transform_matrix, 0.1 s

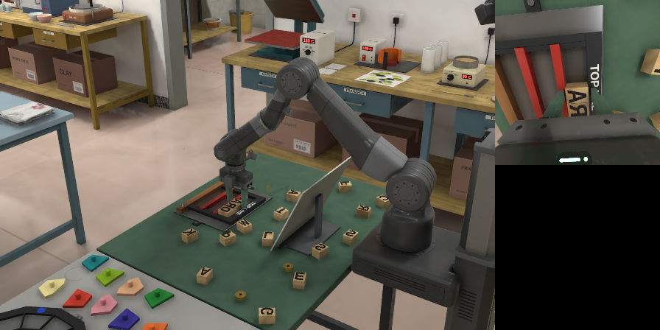R 654 31 36, 0 0 -100, -100 0 0, 49. Base. Camera -433 1418 1024, 54 -72 -43, -81 -59 -2
matrix: -0.002 -1.000 -0.002 0.654 -1.000 0.002 -0.005 0.031 0.005 0.002 -1.000 0.036; gripper: 0.049
base: 0.000 0.000 0.000

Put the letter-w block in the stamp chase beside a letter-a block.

matrix: -0.002 -1.000 -0.002 0.654 -1.000 0.002 -0.005 0.030 0.005 0.002 -1.000 0.042; gripper: 0.056
